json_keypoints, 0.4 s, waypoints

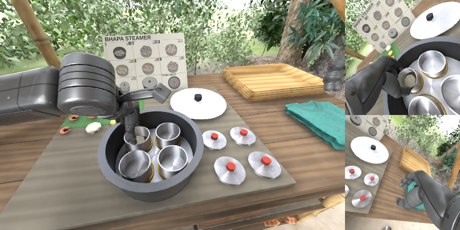R 456 -325 242, -1 0 -100, 100 0 -1, 33, tips 15 23 124, 23 71 125, 7 71 125, -10 40 66, -21 39 59. L 464 134 97, 0 0 -100, -99 -14 0, 39, tips 14 -10 124, 15 -83 125, 6 -44 73, -10 -40 65, -22 -39 59. Base. Camera 191 5 381, 77 6 -63, 6 -100 -1
{"right": {"points": [456.7, -325.4, 362.2, 429.1, -325.5, 242.4, 482.0, -325.5, 241.9], "thumb": [15.0, 23.0, 124.0], "index": [23.4, 70.7, 125.1], "middle": [6.5, 70.9, 124.9], "ring": [-9.7, 40.1, 66.3], "little": [-20.9, 38.8, 59.4]}, "left": {"points": [463.9, 134.3, 216.6, 435.0, 130.2, 96.6, 493.0, 138.2, 96.6], "thumb": [14.5, -9.6, 124.1], "index": [14.7, -82.7, 125.3], "middle": [6.2, -43.7, 73.2], "ring": [-10.0, -40.1, 65.2], "little": [-21.5, -39.0, 58.7]}, "base": [0.0, 0.0, 0.000]}

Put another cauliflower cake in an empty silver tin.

{"right": {"points": [455.7, -325.1, 362.3, 428.9, -325.1, 242.4, 482.2, -325.2, 242.3], "thumb": [15.1, 23.0, 124.5], "index": [23.9, 70.8, 125.7], "middle": [6.4, 70.9, 125.4], "ring": [-9.8, 39.4, 66.1], "little": [-21.5, 38.8, 59.0]}, "left": {"points": [461.6, 134.6, 220.6, 437.0, 130.7, 100.5, 486.8, 137.7, 100.6], "thumb": [14.9, -15.1, 124.1], "index": [14.8, -77.9, 125.3], "middle": [6.3, -43.7, 74.2], "ring": [-10.0, -40.0, 66.2], "little": [-21.3, -39.1, 58.5]}, "base": [0.6, 0.7, -0.001]}
